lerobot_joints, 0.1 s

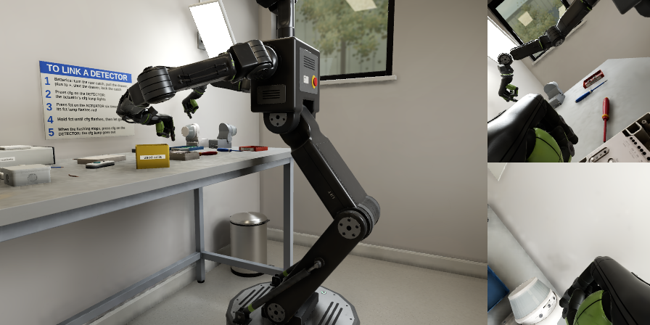R joints 85 32 -70 56 58 -67 9, 705 -295 1023, 4 -21 -98, 99 17 0, 0, tips 21 44 81, 18 46 124, 6 43 74, -10 40 66, -22 38 60. L joints 62 55 -74 85 144 -66 -89, 446 156 928, -6 -51 -86, 9 86 -51, 0, tips 21 -44 80, 18 -47 124, 6 -44 74, -10 -41 66, -22 -39 60. Torso joints 426. Base. Camera -474 1201 988, 49 -86 -12, -87 -49 -1
{"right_j1.pos": 84.8, "right_j2.pos": 32.3, "right_j3.pos": -70.2, "right_j4.pos": 55.6, "right_j5.pos": 58.5, "right_j6.pos": -66.7, "right_j7.pos": 9.5, "right_grip.pos": 0, "right_thumb_x.pos": 21.4, "right_thumb_y.pos": 44.1, "right_thumb_z.pos": 80.6, "right_index_x.pos": 17.8, "right_index_y.pos": 46.2, "right_index_z.pos": 123.9, "right_middle_x.pos": 5.9, "right_middle_y.pos": 43.1, "right_middle_z.pos": 74.4, "right_ring_x.pos": -10.1, "right_ring_y.pos": 39.9, "right_ring_z.pos": 66.2, "right_little_x.pos": -22.2, "right_little_y.pos": 38.3, "right_little_z.pos": 60.1, "left_j1.pos": 61.9, "left_j2.pos": 54.5, "left_j3.pos": -74.3, "left_j4.pos": 84.8, "left_j5.pos": 144.2, "left_j6.pos": -65.6, "left_j7.pos": -89.4, "left_grip.pos": 0, "left_thumb_x.pos": 20.7, "left_thumb_y.pos": -44.1, "left_thumb_z.pos": 80.2, "left_index_x.pos": 17.6, "left_index_y.pos": -47.4, "left_index_z.pos": 124.4, "left_middle_x.pos": 5.9, "left_middle_y.pos": -43.7, "left_middle_z.pos": 74.3, "left_ring_x.pos": -10.1, "left_ring_y.pos": -40.6, "left_ring_z.pos": 66.2, "left_little_x.pos": -22.0, "left_little_y.pos": -38.7, "left_little_z.pos": 59.7, "t1.pos": 425.6, "forward.pos": 0.0, "left.pos": 0.0, "turn_left.pos": 0.0}

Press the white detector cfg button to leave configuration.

{"right_j1.pos": 84.4, "right_j2.pos": 32.7, "right_j3.pos": -70.2, "right_j4.pos": 56.6, "right_j5.pos": 58.2, "right_j6.pos": -66.6, "right_j7.pos": 10.2, "right_grip.pos": 0, "right_thumb_x.pos": 21.4, "right_thumb_y.pos": 44.2, "right_thumb_z.pos": 80.7, "right_index_x.pos": 17.7, "right_index_y.pos": 48.0, "right_index_z.pos": 124.2, "right_middle_x.pos": 6.0, "right_middle_y.pos": 43.5, "right_middle_z.pos": 75.1, "right_ring_x.pos": -10.2, "right_ring_y.pos": 39.8, "right_ring_z.pos": 66.6, "right_little_x.pos": -22.1, "right_little_y.pos": 38.3, "right_little_z.pos": 60.2, "left_j1.pos": 61.9, "left_j2.pos": 54.5, "left_j3.pos": -74.3, "left_j4.pos": 84.9, "left_j5.pos": 144.2, "left_j6.pos": -65.5, "left_j7.pos": -89.4, "left_grip.pos": 0, "left_thumb_x.pos": 20.7, "left_thumb_y.pos": -44.2, "left_thumb_z.pos": 80.2, "left_index_x.pos": 17.1, "left_index_y.pos": -47.6, "left_index_z.pos": 124.3, "left_middle_x.pos": 5.8, "left_middle_y.pos": -43.8, "left_middle_z.pos": 75.0, "left_ring_x.pos": -10.1, "left_ring_y.pos": -40.6, "left_ring_z.pos": 66.2, "left_little_x.pos": -21.7, "left_little_y.pos": -38.8, "left_little_z.pos": 59.8, "t1.pos": 425.6, "forward.pos": 0.0, "left.pos": 0.0, "turn_left.pos": 0.0}
